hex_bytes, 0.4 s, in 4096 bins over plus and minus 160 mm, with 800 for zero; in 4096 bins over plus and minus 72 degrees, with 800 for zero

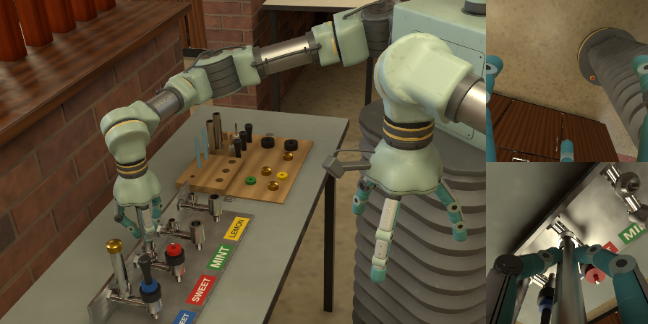R -249 719 953, 1 100 1, 100 -1 -8, 16, tips 0 -15 146, 14 8 146, -14 8 146. L 179 496 621, 0 100 0, -50 0 87, 142, tips 0 82 147, 71 -41 147, -71 -41 147. Base. Camera 849, -3 51 86, 100 6 0

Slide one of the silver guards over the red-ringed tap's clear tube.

7E9806839800800800FEC800800800800800800800800800800800800800800800000800800800800800800800800800800800800
